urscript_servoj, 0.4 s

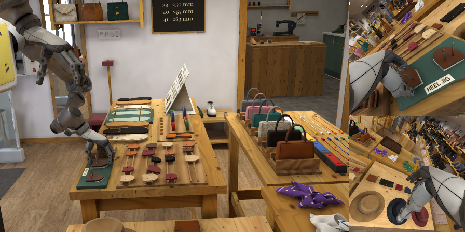R joints 59 69 -25 122 -111 99 -124, 528 -239 1338, 0 0 -100, 100 0 0, 104, tips 9 -10 133, 25 112 135, 7 113 135, -11 113 131. L joints 17 49 -79 122 -13 -83 103, 403 205 890, 0 0 -100, -97 -26 0, 58, tips 12 -13 134, 25 -88 136, 7 -88 135, -11 -46 60. Torso joints 932. Base. Camera 1045 -1108 1521, -22 93 -29, 97 22 -3
servoj([1.0267, 1.2026, -0.4385, 2.1362, -1.9329, 1.7259, -2.1717]) # right
rq_move(0) # right
set_thumb([0.009, -0.010, 0.133]) # right
set_index([0.025, 0.112, 0.135]) # right
set_middle([0.007, 0.113, 0.135]) # right
set_ring([-0.011, 0.113, 0.131]) # right
servoj([0.2886, 0.8574, -1.3865, 2.1360, -0.2235, -1.4465, 1.8045]) # left
rq_move(112) # left
set_thumb([0.012, -0.013, 0.134]) # left
set_index([0.025, -0.088, 0.136]) # left
set_middle([0.007, -0.088, 0.135]) # left
set_ring([-0.011, -0.046, 0.060]) # left
set_torso([0.932])
set_base([0.000, 0.000, 0.0000])

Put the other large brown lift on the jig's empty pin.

servoj([0.2885, 0.8574, -1.3860, 2.1379, -0.2224, -1.4476, 1.8035]) # left
rq_move(115) # left
set_base([0.000, 0.000, -0.0004])
